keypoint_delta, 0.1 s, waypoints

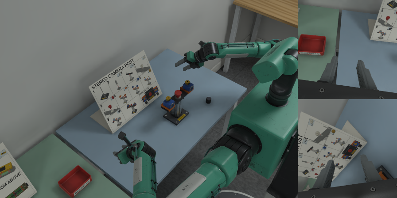R 175 1191 1418, -67 71 24, 75 63 20, 54. L -129 1187 849, -51 67 54, 73 0 69, 40. Base. Camera 1444, 0 71 70, 100 0 0

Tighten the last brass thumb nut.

R455488474518533473528518478 L499501498502498503501498504 B500500500
